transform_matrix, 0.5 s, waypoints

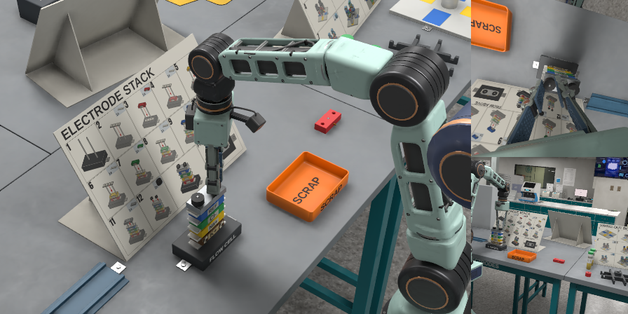R 480 27 164, 0 0 -100, -48 88 0, 25. Base. Camera -180 880 1182, 43 -61 -67, -81 -59 1
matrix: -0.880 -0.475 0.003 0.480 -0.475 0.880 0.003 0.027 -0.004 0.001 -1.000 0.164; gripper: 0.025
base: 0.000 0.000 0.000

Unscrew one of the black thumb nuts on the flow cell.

matrix: -0.358 -0.934 0.001 0.480 -0.934 0.358 0.004 0.026 -0.004 0.000 -1.000 0.164; gripper: 0.016
